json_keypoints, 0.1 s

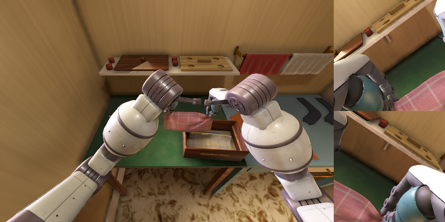R 584 -201 265, 9 0 -100, 99 -6 9, 0, tips 20 49 153, 31 61 154, 6 61 155. L 599 -17 266, 9 0 -100, -99 6 -9, 0, tips 20 -55 151, 31 -68 155, 6 -66 154. Base. Head 0 46. Camera 187 0 683, 70 0 -72, 0 -100 0
{"right": {"points": [572.9, -200.3, 384.6, 574.0, -200.3, 264.1, 593.9, -201.5, 266.0], "thumb": [19.9, 49.4, 153.4], "index": [31.2, 61.4, 154.0], "middle": [5.6, 60.8, 154.9]}, "left": {"points": [587.9, -17.4, 385.7, 589.2, -16.3, 265.3, 609.1, -17.6, 267.2], "thumb": [19.7, -55.0, 150.9], "index": [31.4, -67.6, 154.8], "middle": [5.6, -66.3, 153.7]}, "base": [0.0, 0.0, 0.000], "head": [-0.002, 0.798]}

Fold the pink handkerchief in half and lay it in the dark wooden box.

{"right": {"points": [568.9, -227.2, 384.6, 570.0, -227.3, 264.1, 589.9, -228.5, 266.0], "thumb": [24.0, 76.6, 142.4], "index": [28.9, 46.1, 146.9], "middle": [6.7, 51.5, 150.0]}, "left": {"points": [583.2, -44.0, 384.7, 584.1, -43.4, 264.3, 604.0, -44.7, 266.1], "thumb": [24.4, -72.1, 143.2], "index": [29.3, -51.5, 147.7], "middle": [6.8, -59.1, 150.5]}}
